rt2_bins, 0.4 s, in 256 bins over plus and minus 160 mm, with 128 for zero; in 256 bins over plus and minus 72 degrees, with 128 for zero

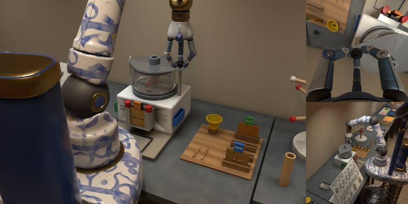R 477 -160 263, -2 -2 -100, 41 91 -2, 23, tips 0 -20 146, 17 8 146, -17 9 146. Base. Camera -509 -299 654, 85 21 -48, 23 -97 -2

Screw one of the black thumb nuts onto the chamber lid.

0 129 128 128 127 128 38 240 128 128 128 128 128 129 128 128 128 128 128 128
